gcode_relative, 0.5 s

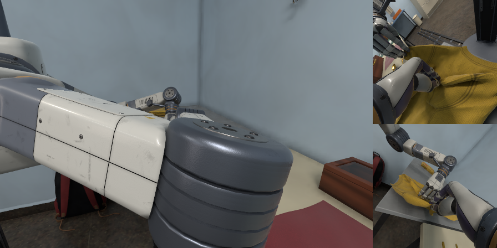R 473 -75 879, 20 42 -88, 38 79 47, 0, tips 14 41 125, 23 50 126, 5 52 125, -13 47 122, -28 49 109. L 509 46 803, -1 0 -100, 55 83 0, 0, tips 16 -41 125, 23 -53 126, 4 -50 125, -13 -49 122, -29 -51 110. Camera 144 -613 1142, 54 78 -31, 82 -57 0

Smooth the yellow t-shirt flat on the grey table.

T2 G91 G1 X0.0 Y0.0 Z0.0 A0.0 B0.0 C0.0 S28.7
T2 M100 (thumb) -1.6 26.0 5.5
T2 M100 (index) -0.2 -20.9 2.0
T2 M100 (middle) -0.2 -15.7 1.4
T2 M100 (ring) 0.4 -14.2 -0.3
T2 M100 (little) 1.0 -11.8 0.0
